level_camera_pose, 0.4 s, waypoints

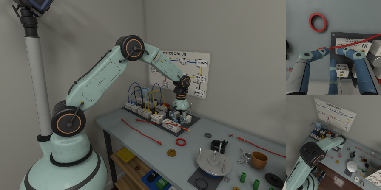R 201 499 785, 1 100 -1, -27 1 96, 24, tips 0 -20 146, 17 10 146, -18 10 146. Base. Camera 590, -2 38 93, 100 5 0
R550625446501600499473501596024t500500500i500500500m500500500 B500500500

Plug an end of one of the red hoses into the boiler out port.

R556619447501600499473501596024t500499500
